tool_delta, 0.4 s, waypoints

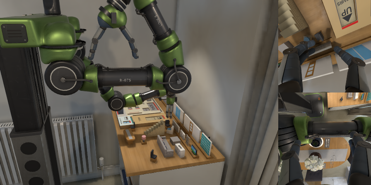R -84 143 696, 0 100 0, 97 0 22, 126, tips 0 -75 146, 12 74 147, -12 74 147. L 220 680 1292, 2 100 0, 31 -1 95, 49, tips 0 34 145, 12 -33 147, -12 -33 147. Base. Camera 1636, 0 37 93, 100 -1 0

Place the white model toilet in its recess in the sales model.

R500500500 L482428526501502510499t500500500i500500500m500500500 B500500500
